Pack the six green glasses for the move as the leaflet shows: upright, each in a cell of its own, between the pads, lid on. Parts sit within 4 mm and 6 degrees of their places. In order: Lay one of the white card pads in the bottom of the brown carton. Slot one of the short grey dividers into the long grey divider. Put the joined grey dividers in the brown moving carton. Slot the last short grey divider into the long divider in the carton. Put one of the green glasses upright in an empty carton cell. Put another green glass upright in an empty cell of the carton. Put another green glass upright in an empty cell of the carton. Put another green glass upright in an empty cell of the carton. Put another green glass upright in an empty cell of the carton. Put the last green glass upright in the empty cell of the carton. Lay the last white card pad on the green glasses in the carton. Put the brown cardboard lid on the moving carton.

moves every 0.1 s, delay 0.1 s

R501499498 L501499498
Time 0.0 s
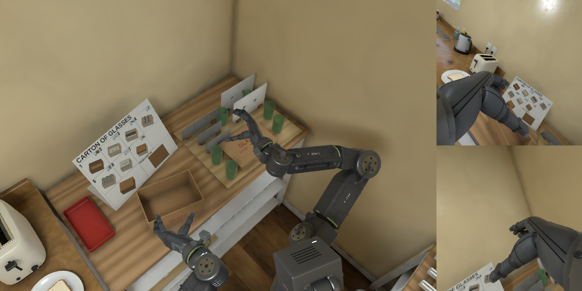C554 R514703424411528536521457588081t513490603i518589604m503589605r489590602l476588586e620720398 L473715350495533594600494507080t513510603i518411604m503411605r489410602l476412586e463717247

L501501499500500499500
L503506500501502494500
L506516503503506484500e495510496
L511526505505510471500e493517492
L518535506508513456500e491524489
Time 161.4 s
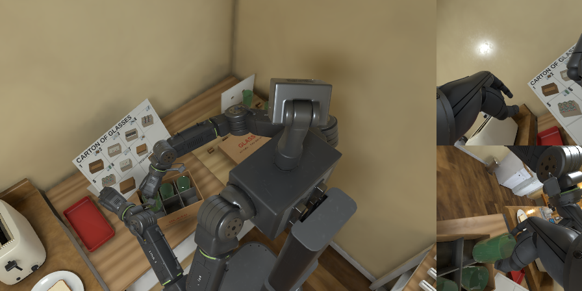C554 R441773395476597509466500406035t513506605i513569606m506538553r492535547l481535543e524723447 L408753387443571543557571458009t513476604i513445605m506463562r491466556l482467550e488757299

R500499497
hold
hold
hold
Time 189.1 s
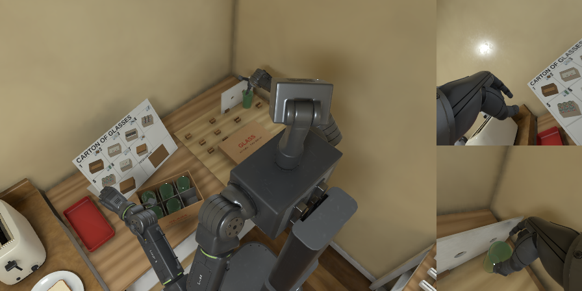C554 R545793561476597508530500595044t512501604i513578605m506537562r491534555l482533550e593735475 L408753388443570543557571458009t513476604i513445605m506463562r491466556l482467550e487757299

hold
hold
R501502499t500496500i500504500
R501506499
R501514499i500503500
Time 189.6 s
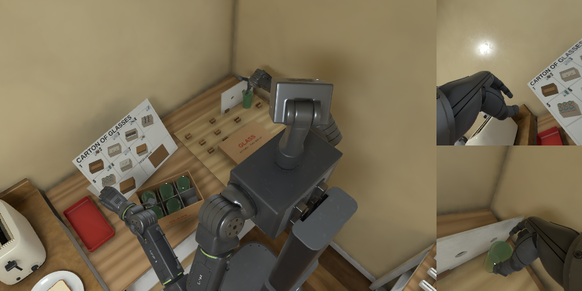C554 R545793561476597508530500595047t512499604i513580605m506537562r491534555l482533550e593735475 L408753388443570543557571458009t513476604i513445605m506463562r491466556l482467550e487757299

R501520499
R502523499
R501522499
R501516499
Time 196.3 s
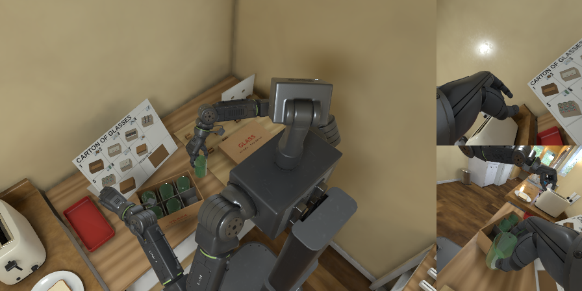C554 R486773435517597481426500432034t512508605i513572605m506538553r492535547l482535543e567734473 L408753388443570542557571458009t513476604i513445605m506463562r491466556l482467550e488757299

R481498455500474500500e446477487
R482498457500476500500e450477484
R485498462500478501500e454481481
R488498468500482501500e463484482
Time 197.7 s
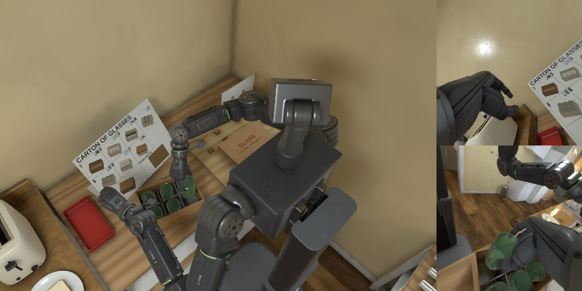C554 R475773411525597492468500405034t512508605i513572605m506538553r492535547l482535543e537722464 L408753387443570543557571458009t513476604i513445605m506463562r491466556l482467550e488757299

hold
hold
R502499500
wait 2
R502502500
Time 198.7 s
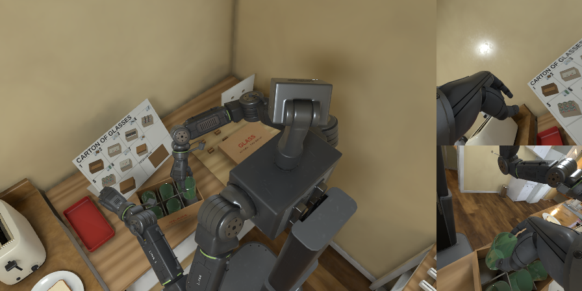C554 R475775411524597492468500405034t512508605i513572605m506538553r492535547l482535543e538723464 L408753387443570543557571458009t513476604i513445605m506463562r491466556l482467550e488757299

R503535500
R503540500
R502541500
R501540500e497516485
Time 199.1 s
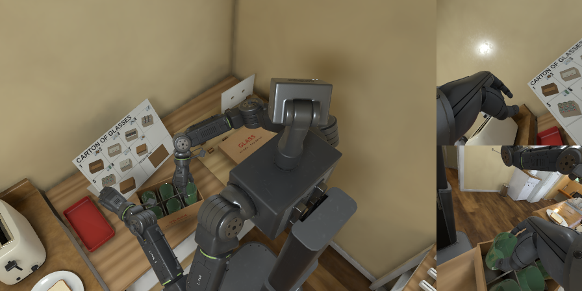C554 R476788411524597492468500405034t512508605i513572605m506538553r492535547l482535543e538729461 L408753387443571543557571458009t513476604i513445605m506463562r491466556l482467550e488757299

R501536500501500501500
R502529499
R502521500
R502513500
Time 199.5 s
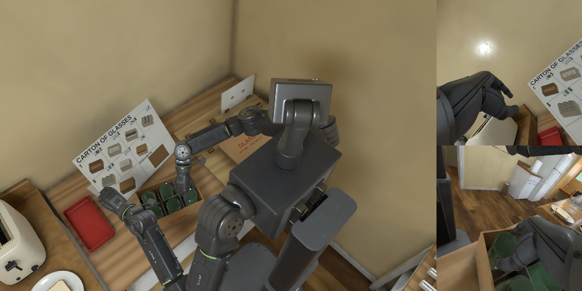C554 R476800411524597492468500405034t512508605i513572605m506538553r492535547l482535543e538734456 L408753387443571543557571458009t513476604i513445605m506463562r491466556l482467550e488757299

R501507500
hold
hold
hold
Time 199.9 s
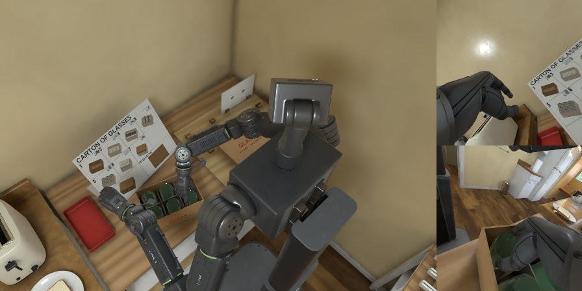C554 R476803411524597492468500405034t512508605i513572605m506538553r492535547l482535543e537736454 L408753387443570543557571458009t513476604i513445605m506463562r491466556l482467550e488757299

R502499500t501511499i500489499r500501500
Rt500504500i500496500
Rt500499500i500501500r500499500
Rt500499500i501501500r500499500
Rt500498500i500502500
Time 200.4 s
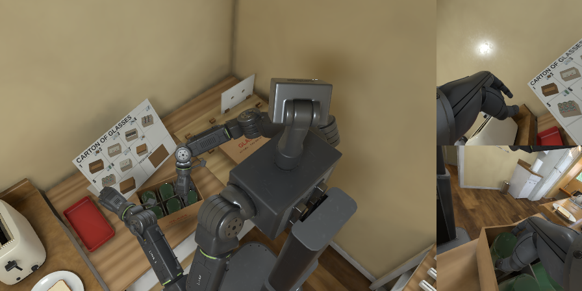C554 R476803411524597492468500405036t512507605i512573605m506538553r492536547l482535543e538736454 L408753387443570543557571458009t513476604i513445605m506463562r491466556l482467550e488757299

Rt500498500i500502500
Rt500494500i500505500m500500501r500500501l500499501
Rt500495500i500503500m500499504
Rm500498506r500499505l500498504
Rm500499506r500499504
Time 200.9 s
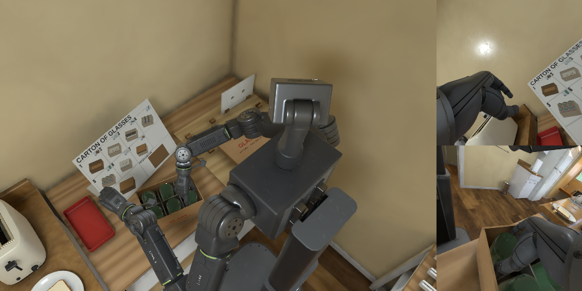C554 R476803411524597492468500405043t512502605i513578605m506538554r492535548l482534543e538736454 L408753387443570543557571458009t513476604i513445605m506463562r491466556l482467550e488757299

Rm500500505
Rm500500504r500500502l501500504
hold
Rr500500502
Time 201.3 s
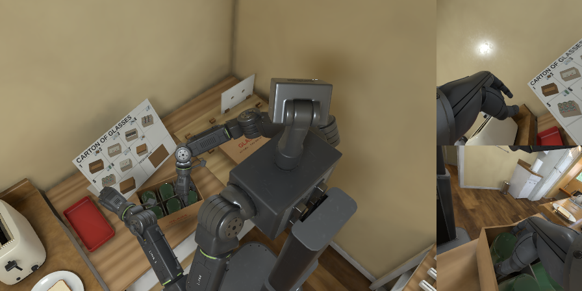C554 R476803411524597492468500405044t512501605i513578605m506537561r492534552l482533547e538736454 L408753387443570543557571458009t513476604i513445605m506463562r491466556l482467550e488757299

Rl500500501
Rr500500502
hold
R501498500
R501495500
R502489500
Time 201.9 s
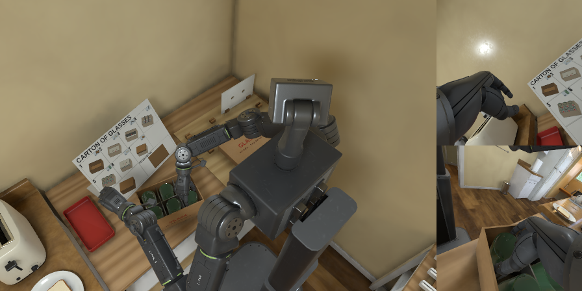C554 R476803411524597492468500405044t512501605i513578605m506536562r492534555l482533550e538736454 L408753387443570543557571458009t513476604i513445605m506463562r491466556l482467550e488757299

R502482500
R503476503500501500500
R504472508501503500500
R507472517503507501500
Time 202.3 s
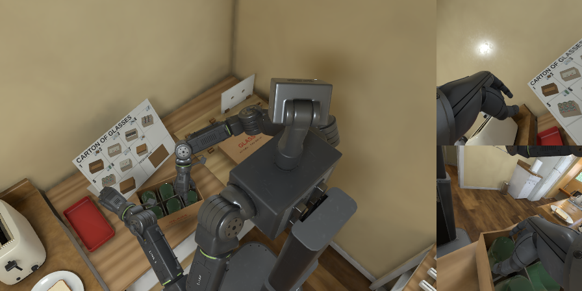C554 R476797411524597492467501405044t512501605i513578605m506536562r492534555l482533550e538734457 L408753387443570543557571458009t513476604i513445605m506463562r491466556l482467550e488757299

R511475525505510502500e519481530
R514481535507514502500
R517487543508517502500
R519492549509519502500
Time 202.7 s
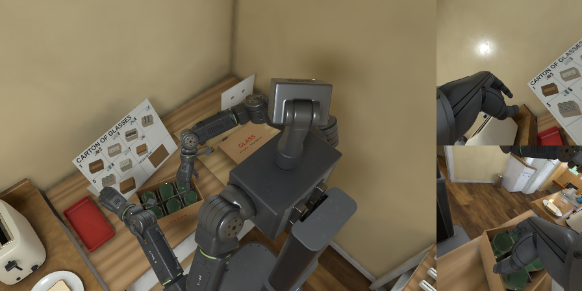C554 R479789420521598496456506410044t512501605i513578605m506536562r492534555l482533550e544728466 L408753387443570543557571458009t513476604i513445605m506463562r491466556l482467550e488757299

R520495552509520502500
R521495553510520503500
R521496553510521503500e538482523
R521496553510521503500e537482520
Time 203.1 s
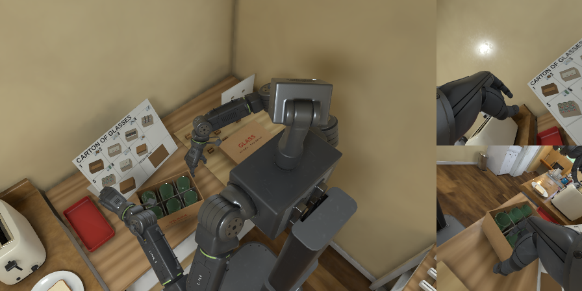C554 R486788438518598502436513424044t512501605i513578605m506536562r492534555l482533550e558723476 L408753388443570543557571458009t513476604i513445605m506463562r491466556l482467550e487757299

R520495553510521503500
R520496553510521503500
R520495553511521502500
R520496553511521502500
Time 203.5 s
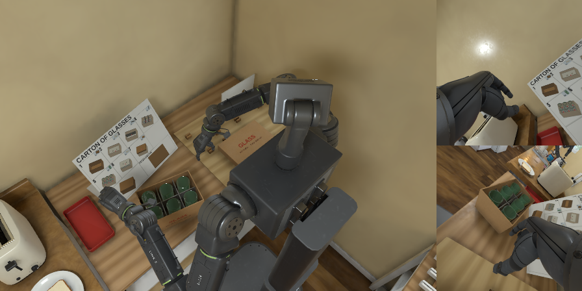C554 R492786456516598510419519445044t512501605i513578605m506536562r492534555l482533550e571718482 L408753388443570543557571458009t513476604i513445605m506463562r491466556l482467550e487757299

R519496553511521503500
R519496552510521503500
R519496553511521503500
R520496553511521503500
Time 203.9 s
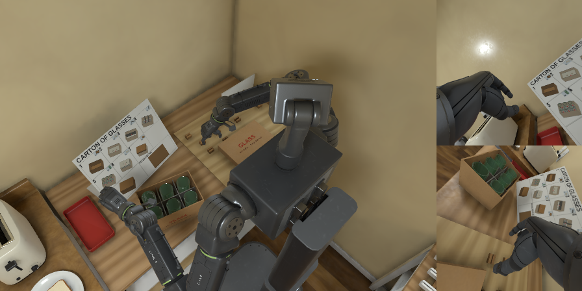C554 R499785475517597517407521469044t512501605i513578605m506536562r492534555l482533550e581715484 L408753388443570543557571458009t513476604i513445605m506463562r491466556l482467550e487757299

R520496553511521503500
R519496553511521503500e518494501
R519496552511520503500
R519496552511520503500
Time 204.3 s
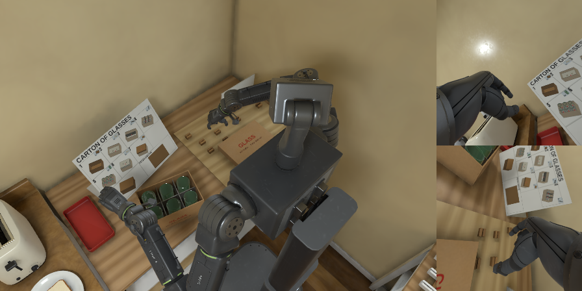C554 R505784493519595525402521495044t512501605i513578605m506536562r492534555l482533550e590713484 L408753388443570543557571458009t513476604i513445605m506463562r491466556l482467550e487757299

R519496552511521502500
R519496553511521502500
R519496553511521503500
R519496553511521503500
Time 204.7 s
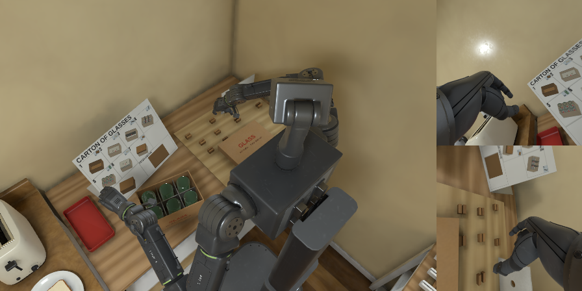C554 R512783511523592531404517521044t512501605i513578605m506536562r492534555l482533550e594713484 L408753388443570543557571458009t513476604i513445605m506463562r491466556l482467550e487757299

R519496553511521503500
R518496553511521503500e496501500
R518496553511521503500
R518496552511521503500
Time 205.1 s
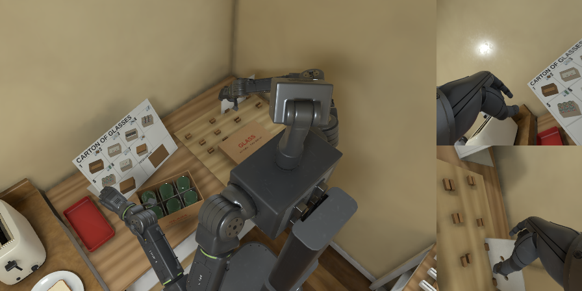C554 R519782529528589536412510546044t512501605i513578605m506536562r492534555l482533550e595714484 L408753388443570543557571458009t513476604i513445605m506463562r491466556l482467550e487757299

R518496552511521503500
R518496552511521502500
R518496552511521502500
R517497547510519502500
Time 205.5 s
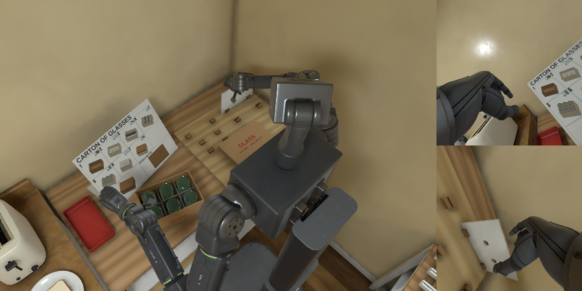C554 R524780545534586538423502564044t512501605i513578605m506536562r492534555l482533550e591715484 L408753388443570543557571458009t513476604i513445605m506463562r491466556l482467550e487757299

R514497541509517502500
R511497532508513502500
R508498523506510501500
R505498514504506501500
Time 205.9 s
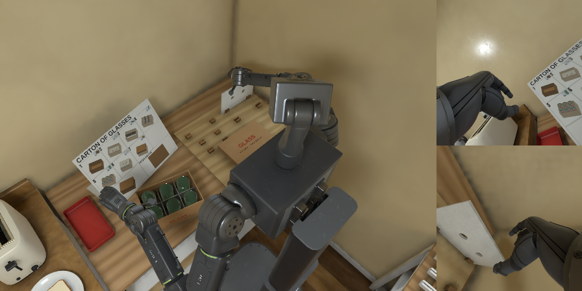C554 R530779562540583539440492579044t512501605i513578605m506536562r492534555l482533550e584717483 L408753388443570542557571458009t513476604i513445605m506463562r491466556l482467550e487757299

R503499506
hold
hold
hold
hold
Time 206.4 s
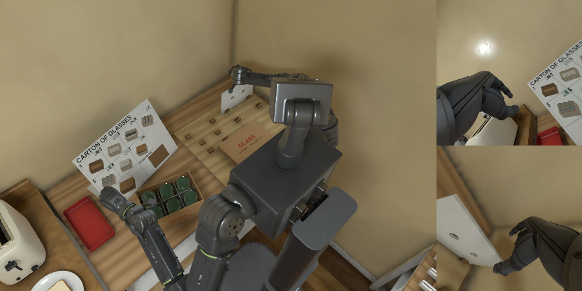C554 R531779564542582540443490581044t512501605i513578605m506536562r492534555l482533550e581718483 L408753388443570543557571458009t513476604i513445605m506463562r491466556l482467550e488757299

hold
R499499499
hold
hold
R500499498
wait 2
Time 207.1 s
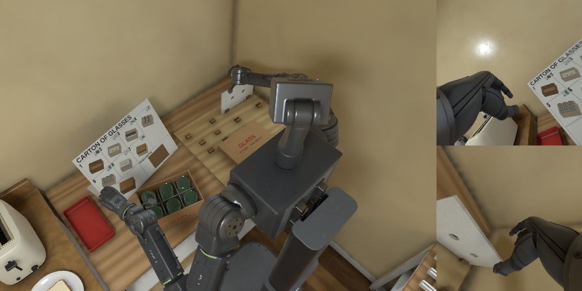C554 R531779564542582540443490581044t512501605i513578605m506536562r492534555l482533550e581718483 L408753388443570543557571458009t513476604i513445605m506463562r491466556l482467550e487757299

hold
Rt500505500i500494500
Rt500510500i500489500
Rt500511500i500488500
Rt500510500i500488500
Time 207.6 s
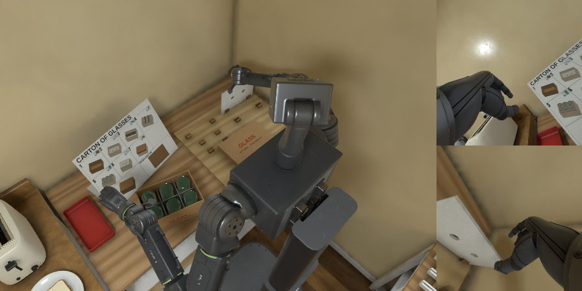C554 R531779564542582540443490581034t512507605i513570605m506536562r492534555l482533550e581718483 L408753388443570543557571458009t513476604i513445605m506463562r491466556l482467550e488757299

Rt500508500i500495500
Rt500503500
Rt501502499i501495499m500500499
Rt501500500i500498500m499500500
